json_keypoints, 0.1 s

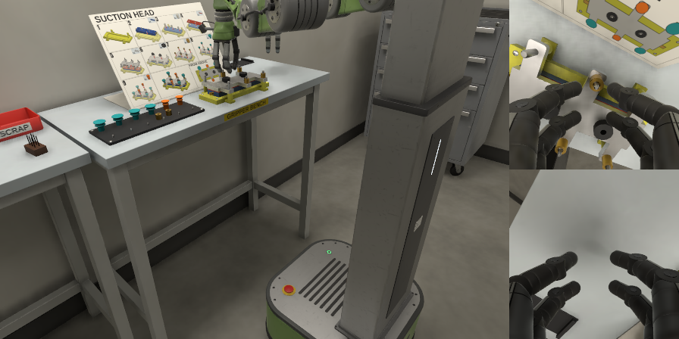R 574 -279 954, 0 0 -100, -64 77 0, 33, tips 19 -24 147, 18 25 147, -18 24 147, -18 -24 147. L 544 -4 940, 1 -1 -100, 42 -91 1, 25, tips 18 21 147, 18 -21 147, -18 -22 147, -18 22 147. Base. Camera -378 822 1258, 60 -62 -51, -73 -69 -2
{"right": {"points": [573.6, -279.2, 1074.0, 591.0, -299.4, 954.0, 556.7, -258.6, 954.0], "thumb": [18.5, -24.5, 146.9], "index": [18.4, 24.8, 146.8], "middle": [-18.4, 24.0, 146.8], "ring": [-18.4, -24.0, 146.6]}, "left": {"points": [543.0, -3.5, 1060.0, 553.5, -24.6, 940.2, 534.3, 16.4, 939.9], "thumb": [18.2, 20.7, 146.8], "index": [18.4, -20.7, 146.7], "middle": [-18.4, -21.9, 147.0], "ring": [-18.4, 21.9, 147.2]}, "base": [0.0, 0.0, 0.000]}

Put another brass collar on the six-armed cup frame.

{"right": {"points": [573.0, -279.1, 1074.3, 590.4, -299.3, 954.3, 556.2, -258.6, 954.3], "index": [18.4, 24.7, 146.9], "middle": [-18.4, 23.9, 146.8], "ring": [-18.4, -24.3, 146.7]}, "left": {"points": [536.5, 26.6, 1076.3, 546.9, 5.6, 956.4, 527.1, 46.8, 956.2], "index": [18.4, -20.8, 146.6], "middle": [-18.4, -21.3, 147.0], "ring": [-18.4, 21.2, 146.3]}, "base": [-0.1, 0.0, 0.000]}
